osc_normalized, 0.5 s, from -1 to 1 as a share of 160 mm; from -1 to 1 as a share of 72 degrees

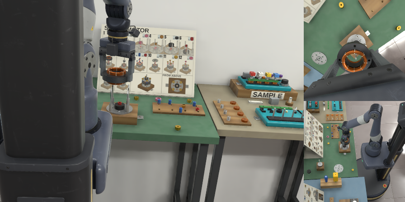R 331 -107 159, 0 1 -100, -44 -90 -1, 94. Base. Camera -681 -148 491, 92 -8 -38, -6 -100 7

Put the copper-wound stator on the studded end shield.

[0.005, -0.066, -0.138, -0.003, 0.000, -0.033, -0.52, 0.000, 0.000, 0.000]
